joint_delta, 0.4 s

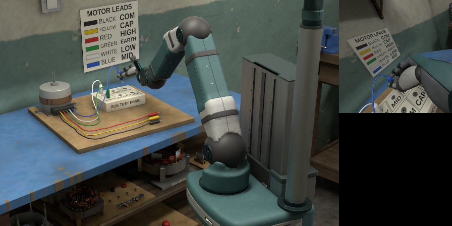R joints 87 27 106 -31 75, 135 -698 130, 62 -71 -33, -73 -67 8, 6, tips 15 35 125, 24 56 126, 5 56 125. Torso joints 478. Base. Camera 706 1190 760, -35 -86 -37, -93 38 0

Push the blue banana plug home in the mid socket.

R479595475339673494t503529488i497487494m500486493 B500500500
